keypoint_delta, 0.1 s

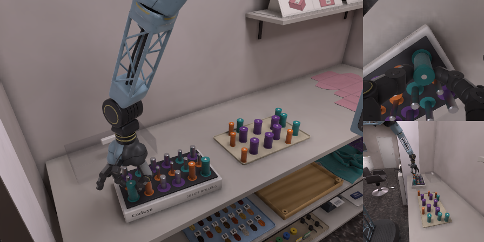R -195 629 665, -7 100 1, -97 -7 22, 26, tips 0 -25 175, 30 95 176, 0 24 177, -30 95 176. Camera 750, -3 52 86, 100 5 0

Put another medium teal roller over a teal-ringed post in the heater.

R500500501485500503513502496t500511497i500500500m500486495r500500500
